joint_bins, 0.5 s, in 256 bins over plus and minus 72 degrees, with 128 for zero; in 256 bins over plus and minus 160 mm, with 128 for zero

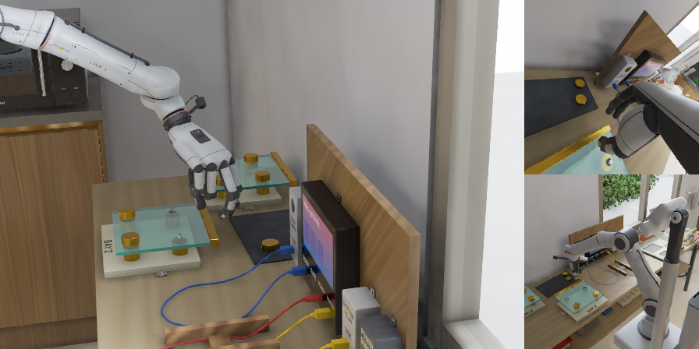R joints -11 27 95 -60 57 74, 713 21 127, -1 -1 -100, 64 -77 0, 56, tips 21 28 177, 34 105 178, 9 106 178, -14 57 93, -30 55 85. Torso joints 510. Base. Camera 554 -1736 829, 14 93 -34, 99 -16 -3

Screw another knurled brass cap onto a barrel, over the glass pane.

136 133 122 145 99 94 104 128 128 128 128 128 128 128 128 128 128 128 128 128 128 128 128 128 128 128
